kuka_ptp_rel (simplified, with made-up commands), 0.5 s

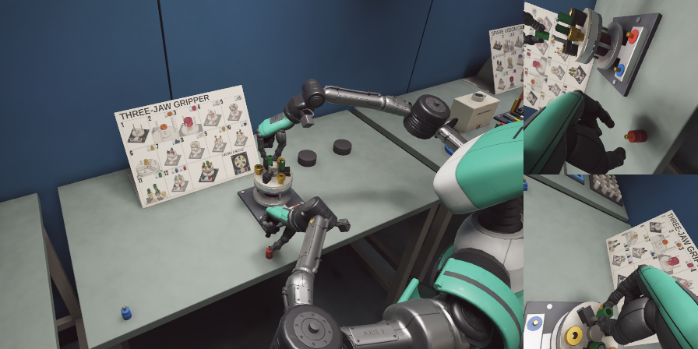R joints 122 18 -91 64 98 -64 11, 657 17 192, 0 2 -100, 79 62 1, 3, tips 16 32 124, 16 57 126, 7 44 66, -10 42 59, -22 40 53. L joints 127 60 -110 129 56 -65 33, 523 170 65, 28 37 -89, -80 60 0, 19, tips 15 -23 124, 15 -70 125, 7 -44 74, -10 -40 66, -22 -39 59. Torso joints 163. Base. Camera 107 734 840, 49 -61 -62, -77 -64 2

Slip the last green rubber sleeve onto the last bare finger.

R: PTP_REL {A1 -0.75, A2 0.37, A3 -0.17, A4 0.65, A5 -0.58, A6 0.70, A7 0.22}
R: GRIP(0.0)
L: GRIP(18.9)
